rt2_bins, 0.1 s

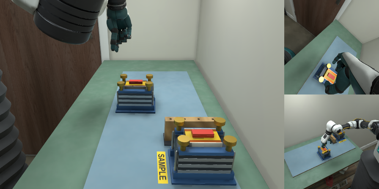R 368 -370 222, -27 -10 -96, 89 34 -29, 41, tips 15 8 117, 15 86 118, 6 44 74, -10 40 66, -22 39 59. Base. Camera -299 -737 398, 84 34 -41, 37 -93 -1

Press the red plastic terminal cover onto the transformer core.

1 128 128 128 128 128 128 145 128 128 128 128 128 128 128 128 128 128 128 128 128 128 128 128 128 128
